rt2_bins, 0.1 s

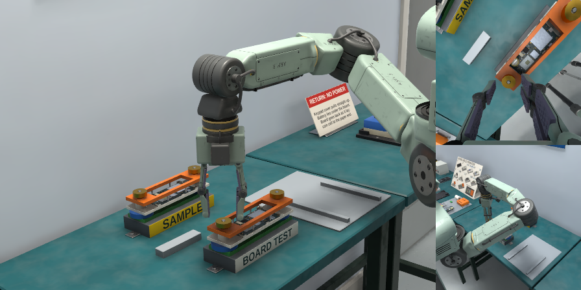R 553 219 118, 1 1 -100, -73 -68 -1, 48. Base. Camera -220 976 616, 68 -66 -33, -71 -71 -4

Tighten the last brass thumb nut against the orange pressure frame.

0 128 128 146 134 120 139 112 128 128 128
